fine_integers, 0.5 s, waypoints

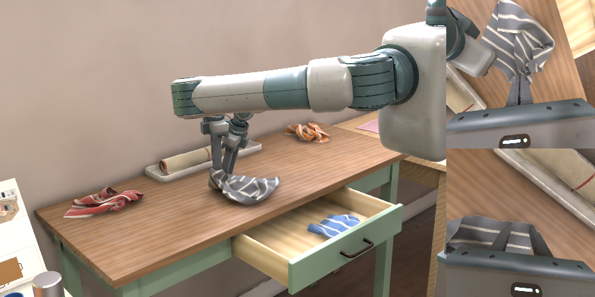R 772 75 884, 25 13 -96, 47 -88 0, 49. L 683 185 966, 0 0 -100, -94 35 0, 2. Base. Camera -589 1182 1622, 73 -59 -34, -64 -77 -4
77150,7497,88438,-29596,-7346,-4184,4858,68312,18501,96633,17909,-25767,-28,226,0,0,0

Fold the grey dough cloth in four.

77201,7574,87680,-29599,-7344,-4195,4858,68304,18479,96645,17898,-25780,-39,292,-5,2,0
